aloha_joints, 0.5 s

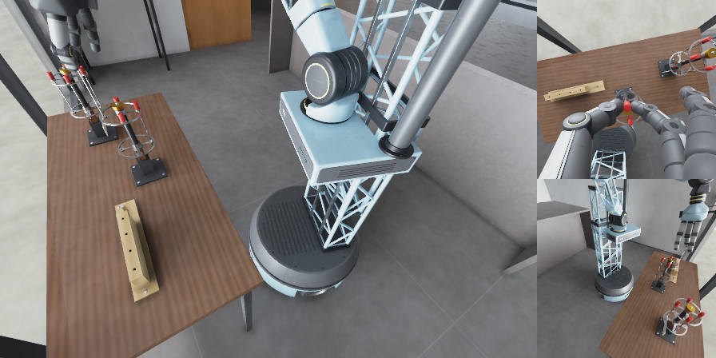R joints 67 45 92 105 123 -68 -54, 708 -68 1157, 28 -2 -96, 4 -100 3, 8, tips 0 -16 175, 30 95 176, 0 16 178, -30 95 176. Torso joints 471. Base. Camera 396 605 1422, -18 -64 -75, -98 21 5
[1.167, 0.781, 1.610, 1.838, 2.151, -1.191, -0.946, 0.06, 0.000, -0.016, 0.175, 0.030, 0.095, 0.176, 0.000, 0.016, 0.178, -0.030, 0.095, 0.176, 0.471, 0.000, 0.000, 0.000]

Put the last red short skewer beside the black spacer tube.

[1.157, 0.797, 1.577, 1.874, 2.117, -1.151, -0.918, 0.00, 0.000, -0.008, 0.172, 0.030, 0.095, 0.176, 0.000, 0.002, 0.172, -0.030, 0.094, 0.176, 0.472, 0.000, 0.000, 0.000]
